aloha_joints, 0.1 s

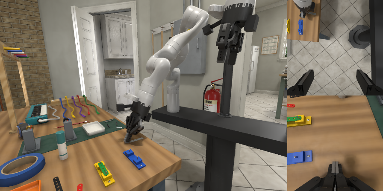R joints 51 50 43 101 -38 19 -11, 634 -179 807, 45 -15 -88, -32 -95 0, 0. L joints 15 15 -16 83 0 77 65, 443 105 1088, 6 -12 -99, -99 10 -7, 85. Camera 951 223 1070, -70 -68 -19, -69 72 -4
[0.259, 0.255, -0.285, 1.451, -0.001, 1.338, 1.140, 1.00, 0.886, 0.869, 0.746, 1.764, -0.663, 0.337, -0.188, 0.00]

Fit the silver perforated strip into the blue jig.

[0.259, 0.255, -0.285, 1.450, -0.001, 1.338, 1.139, 1.00, 0.897, 0.868, 0.737, 1.787, -0.667, 0.326, -0.191, 0.00]
